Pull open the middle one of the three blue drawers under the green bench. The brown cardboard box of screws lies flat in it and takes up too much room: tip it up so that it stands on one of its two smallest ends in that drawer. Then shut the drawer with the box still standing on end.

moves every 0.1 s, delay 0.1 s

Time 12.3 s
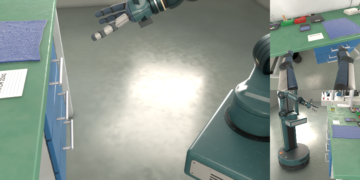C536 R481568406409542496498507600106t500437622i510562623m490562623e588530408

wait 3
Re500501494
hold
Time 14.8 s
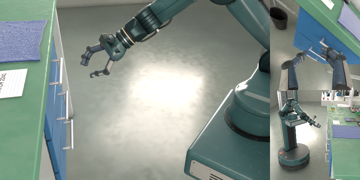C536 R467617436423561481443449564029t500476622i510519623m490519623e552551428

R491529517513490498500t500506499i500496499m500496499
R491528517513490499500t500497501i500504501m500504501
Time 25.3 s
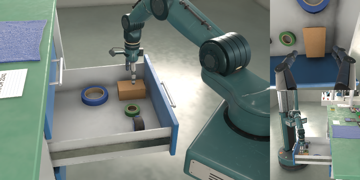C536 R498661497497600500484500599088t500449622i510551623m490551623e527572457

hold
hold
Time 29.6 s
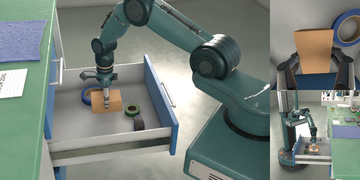C536 R473667463496600500485500599065t500459622i510539623m490539623e508569439

R496513493
R499515498
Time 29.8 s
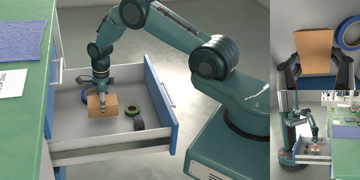C536 R471671459497600500485500599065t500459622i510539623m490539623e505572437

R501514500
R502510500
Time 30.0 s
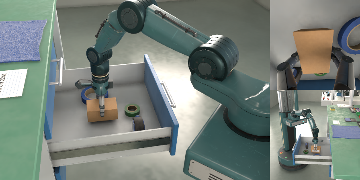C536 R471675459497600499485500599065t500459622i510539623m490539623e504575438

R501505500
R501501500
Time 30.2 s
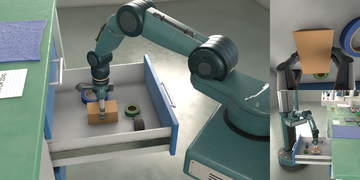C536 R471677459497600499485500599065t500459622i510539623m490539623e504576438

hold
hold
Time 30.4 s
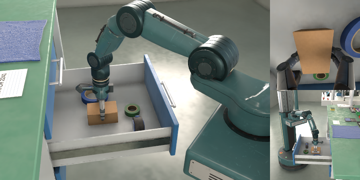C536 R471677459496600500485500599066t500459622i510539623m490539623e504576438

R501501500t500519498i500484499m500484499
Rt500499500i500500501m500500501
R501500500t500499500i500502500m500502500
Rt500498500i500503500m500503500
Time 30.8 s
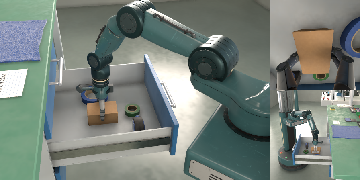C536 R471677459496600500485499599069t500457622i510540624m490540624e504576438

Rt500497500i500503500m500503500
Rt500493500i500507500m500507500
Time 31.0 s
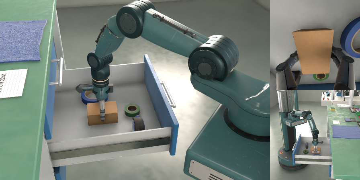C536 R471677459497600500485500599072t500456622i510542623m490542623e504577438

Rt500493500i500507500m500507500
Rt500496500
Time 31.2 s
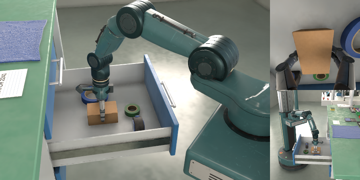C536 R471677459497600500485500599078t500453622i510545624m490545624e504577438

hold
hold
hold
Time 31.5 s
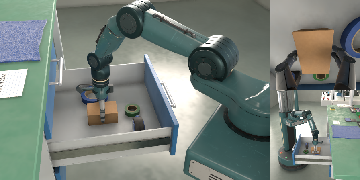C536 R471677459497600500485500599084t500450622i510549624m490549624e504577438

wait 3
R501499500499500503500
R502499500499500507500
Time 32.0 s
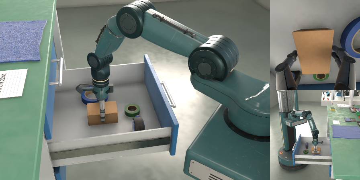C536 R471677459496600499485500599084t500450622i510549624m490549623e504576438

R503500500498500512500
R503500500497500515500t500498500i500502500m500502500e522498513
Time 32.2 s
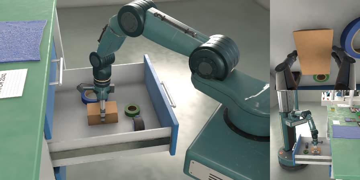C536 R471677459489599498485500599084t500450622i510549624m490549623e507575440

R504500501498500516500
R505500502498500517500
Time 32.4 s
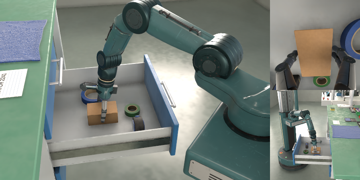C536 R471678459478597496485500599086t500449622i510549624m490550624e513575443

R505500502497500517500
R505500501497499517500
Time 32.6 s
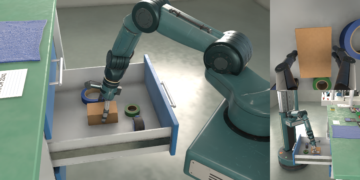C536 R472678460466594495485500599087t500448622i510550624m490550624e521577445

R505500500497499517500
R504500499497500517500
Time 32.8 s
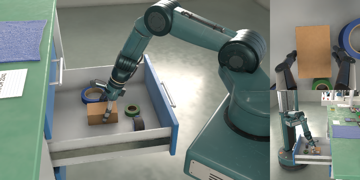C536 R473678460458590494485500599088t500448622i510550624m490550624e525579445

R504500499497500517500
R504500500497500517500
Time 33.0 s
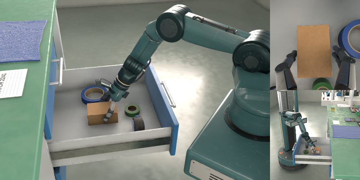C536 R474678460445583492485500599088t500448622i510550624m490550624e537587444

R503500500498500514500
R503500500499500510500
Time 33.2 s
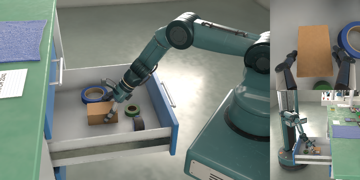C536 R474678460435576490485500599088t500448622i510550624m490550624e542592444

R502499500499500506500
hold
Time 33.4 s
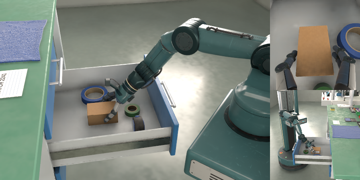C536 R474678460432572490485500599088t500448622i510550624m490550624e544593444

hold
Rt500506500i500497500m500497500
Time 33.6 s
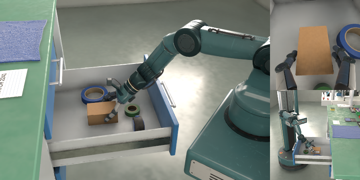C536 R475678460430571489485500599088t500448622i510550624m490550624e545594444

Rt500513500i500489500m500489500
hold
Ri500489500m500489500
